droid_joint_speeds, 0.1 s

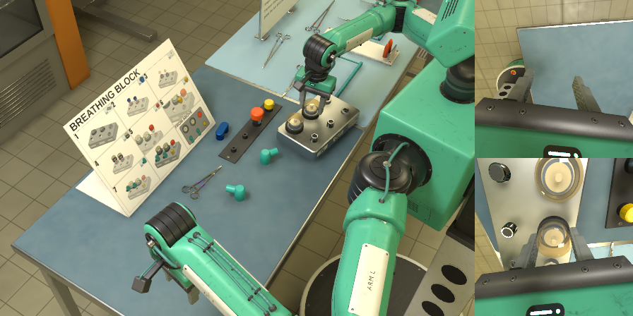R joints 75 33 -80 121 -100 97 163, 453 -84 77, 0 0 -100, 97 23 1, 49. L joints 93 117 -81 118 95 -101 -92, 275 624 182, -1 -1 -100, 100 -8 -1, 62. Torso joints 627. Base. Camera -156 938 1158, 44 -50 -75, -75 -66 0

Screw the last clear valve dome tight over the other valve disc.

[0.00, 0.00, 0.00, -0.01, 0.00, 0.00, -0.01, 0.44, 0.00, -0.01, 0.00, -0.01, 0.00, 0.00, 0.00, 0.43, 0.000, 0.000, 0.000, 0.00]
